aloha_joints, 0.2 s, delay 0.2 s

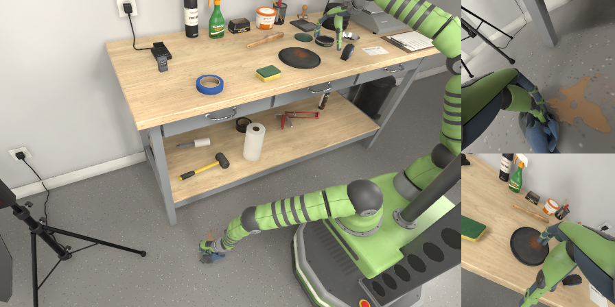R joints -66 36 -49 60 -6 68 23, 628 19 1056, 0 0 -100, 100 0 0, 118, tips 15 -28 141, 23 110 144, 6 110 144. L joints 65 96 3 59 -3 -31 -18, 406 664 20, 2 2 -100, -63 -78 -3, 0, tips 14 -22 147, 22 -37 142, 4 -37 142. Torso joints 169. Camera -178 903 1545, 59 -34 -74, -44 -90 6
[1.137, 1.681, 0.059, 1.031, -0.051, -0.535, -0.307, 0.00, 0.014, -0.022, 0.147, 0.022, -0.037, 0.142, 0.004, -0.037, 0.142, -1.147, 0.629, -0.863, 1.040, -0.103, 1.190, 0.401, 1.00, 0.015, -0.028, 0.141, 0.023, 0.110, 0.144, 0.006, 0.110, 0.144, 0.169]

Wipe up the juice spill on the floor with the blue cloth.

[1.071, 1.691, 0.051, 1.087, 0.042, -0.604, -0.343, 0.00, 0.017, -0.059, 0.143, 0.015, -0.019, 0.131, 0.005, -0.029, 0.136, -1.147, 0.629, -0.863, 1.039, -0.103, 1.190, 0.401, 1.00, 0.015, -0.028, 0.141, 0.023, 0.110, 0.144, 0.006, 0.110, 0.144, 0.168]
